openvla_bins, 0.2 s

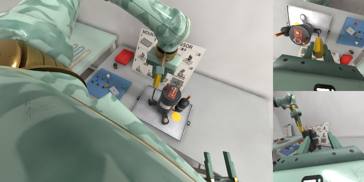R 289 233 385, -3 -96 28, 100 -3 1, 60. L 95 -59 466, 0 51 86, -85 -46 27, 30. Base. Head 44 59. Camera 665, 0 -51 -86

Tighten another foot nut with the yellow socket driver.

128 128 128 128 128 128 139 127 128 128 128 128 128 64 128 128 128 128 128
